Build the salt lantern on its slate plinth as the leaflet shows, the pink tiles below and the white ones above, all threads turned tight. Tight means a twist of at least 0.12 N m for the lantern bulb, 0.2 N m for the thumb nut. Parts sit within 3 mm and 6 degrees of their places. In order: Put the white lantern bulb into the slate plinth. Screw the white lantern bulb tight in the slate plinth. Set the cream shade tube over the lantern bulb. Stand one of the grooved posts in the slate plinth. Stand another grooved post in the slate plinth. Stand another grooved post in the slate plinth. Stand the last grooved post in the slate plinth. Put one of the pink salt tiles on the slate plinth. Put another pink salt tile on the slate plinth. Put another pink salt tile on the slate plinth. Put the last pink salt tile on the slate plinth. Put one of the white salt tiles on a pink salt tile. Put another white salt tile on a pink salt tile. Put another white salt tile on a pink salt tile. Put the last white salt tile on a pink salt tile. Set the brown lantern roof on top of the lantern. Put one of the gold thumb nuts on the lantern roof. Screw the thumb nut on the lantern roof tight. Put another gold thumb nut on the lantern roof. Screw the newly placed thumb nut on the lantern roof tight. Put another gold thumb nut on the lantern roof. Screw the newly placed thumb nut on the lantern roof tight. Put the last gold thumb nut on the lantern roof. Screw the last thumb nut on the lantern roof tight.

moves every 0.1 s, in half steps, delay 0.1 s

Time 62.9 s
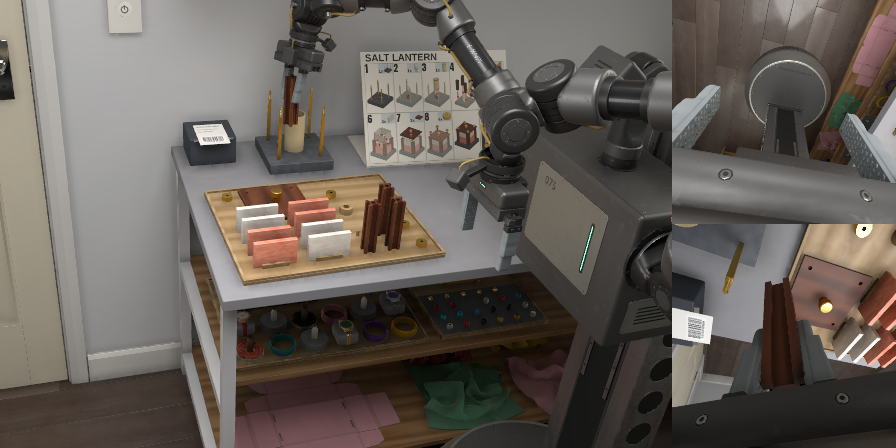C531 R482687710483596479577500436025e558618698 L570668527500600500466500594110e628586490

R524470622503542500500
R527470622502542501500e479530507
R526472616500540500500e468542508
R522478603501536498500e470546510
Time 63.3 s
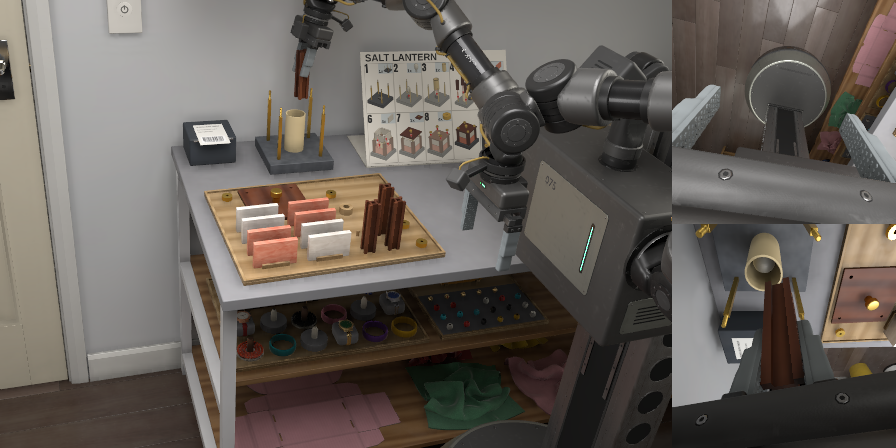C531 R487680736478596486553500415025e555622700 L570668527500600500466500594110e628586490

R518486582501528498500e477546513
R514504551501518498500e489536514
R508518526e499520512
R503516510502504501500e501508506
